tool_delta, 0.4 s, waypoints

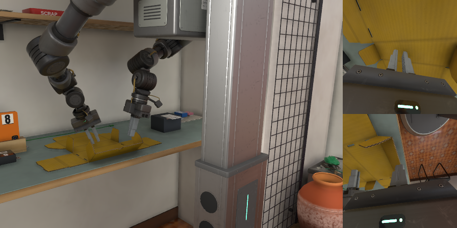R -148 316 1116, -23 96 -15, 66 4 -75, 0. L -320 384 1241, 29 92 27, -89 36 -28, 13. Base. Camera 415, 0 21 98, 100 -2 0

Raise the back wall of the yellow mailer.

R528464482495505500568 L496529428490511476523 B500500500
